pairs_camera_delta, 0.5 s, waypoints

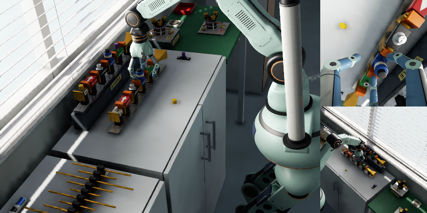R -65 -138 1744, 9 82 56, -93 -13 34, 69, tips 0 -43 147, 38 21 146, -36 21 144. Base. Camera 1002, -9 -81 -58

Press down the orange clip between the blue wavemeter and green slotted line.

position x=+3 y=+19 z=+12 rotation rx=-2.8 ry=+1.2 rz=-1.2 grip=+2 thumb thumb_x=+0 thumb_y=+0 thumb_z=+0 index index_x=+0 index_y=+0 index_z=+0 middle middle_x=-2 middle_y=+1 middle_z=+4 | base forward=+0 left=-1 turn_left=+0.0
